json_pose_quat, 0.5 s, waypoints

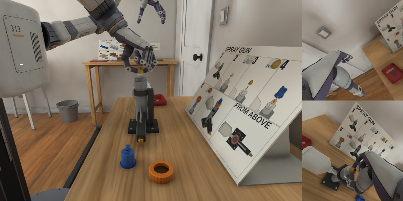R 489 -60 183, 0 0 -100, 100 0 0, 7, tips 17 32 106, 18 63 107, 6 44 63, -10 42 56, -22 41 51. L 537 321 378, 0 0 -100, -100 0 0, 96, tips 15 12 123, 21 -106 124, 4 -106 125, -13 -107 122, -28 -104 102. Camera 505 -605 276, 3 95 -31, 100 -3 -1
{"right": {"position": [0.489, -0.060, 0.183], "rotation": [0.001, 0.708, 0.706, -0.001], "gripper": 0.007, "thumb": [0.017, 0.032, 0.106], "index": [0.018, 0.063, 0.107], "middle": [0.006, 0.044, 0.063], "ring": [-0.010, 0.042, 0.056], "little": [-0.022, 0.041, 0.051]}, "left": {"position": [0.537, 0.321, 0.378], "rotation": [0.000, 0.708, -0.707, 0.000], "gripper": 0.096, "thumb": [0.015, 0.012, 0.123], "index": [0.021, -0.106, 0.124], "middle": [0.004, -0.106, 0.125], "ring": [-0.013, -0.107, 0.122], "little": [-0.028, -0.104, 0.102]}}

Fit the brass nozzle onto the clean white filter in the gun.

{"right": {"gripper": 0.014, "thumb": [0.017, 0.025, 0.108], "index": [0.018, 0.068, 0.107], "middle": [0.006, 0.044, 0.064], "ring": [-0.010, 0.042, 0.057], "little": [-0.021, 0.040, 0.051]}}
